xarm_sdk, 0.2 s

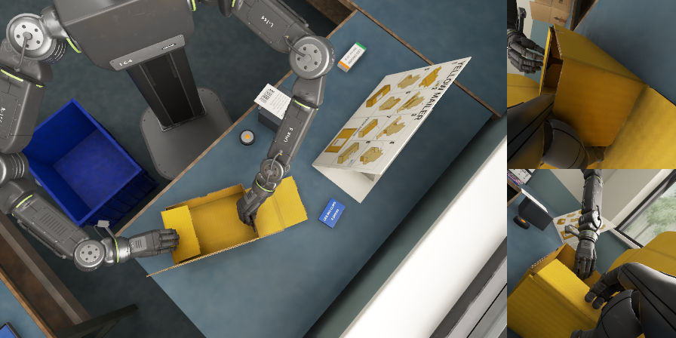R 550 -159 86, 9 43 -90, 14 89 44, 34, tips 12 16 105, 18 63 105, 3 63 106, -11 63 102, -24 65 92. L 584 79 20, 52 -6 -85, 6 100 -3, 0, tips 10 -32 104, 18 -41 105, 1 -42 104, -11 -43 102, -25 -44 92. Base. Camera 704 27 1045, -24 11 -96, 41 91 1
right.set_servo_cartesian([549.6, -159.0, 86.2, 154.0, 1.1, 170.4])
right.set_gripper_position(361)
right.move_thumb(12.4, 16.0, 104.7)
right.move_index(17.9, 62.5, 104.8)
right.move_middle(3.4, 63.3, 105.6)
right.move_ring(-10.6, 63.0, 102.4)
right.move_little(-23.6, 64.5, 92.0)
left.set_servo_cartesian([584.5, 79.5, 20.4, -177.8, 31.3, 177.8])
left.set_gripper_position(0)
left.move_thumb(10.2, -31.9, 104.0)
left.move_index(17.6, -40.5, 105.0)
left.move_middle(1.4, -42.3, 103.8)
left.move_ring(-11.3, -43.0, 102.0)
left.move_little(-24.8, -43.9, 92.5)
base.move(0.0, 0.0, 0.0)

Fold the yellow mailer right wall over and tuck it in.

right.set_servo_cartesian([550.1, -158.4, 85.2, 154.2, 1.0, 170.4])
right.set_gripper_position(357)
right.move_thumb(12.2, 15.6, 104.6)
right.move_index(17.9, 62.6, 104.8)
right.move_middle(3.4, 62.7, 105.4)
right.move_little(-23.6, 64.7, 92.0)
left.set_servo_cartesian([585.2, 80.8, 15.7, -177.4, 30.4, 178.7])
left.move_thumb(22.0, -71.9, 76.7)
left.move_index(15.0, -20.7, 94.3)
left.move_middle(3.8, -34.2, 99.3)
left.move_ring(-9.9, -37.5, 100.0)
left.move_little(-28.1, -40.4, 91.4)
base.move(-0.2, 0.1, 0.0)
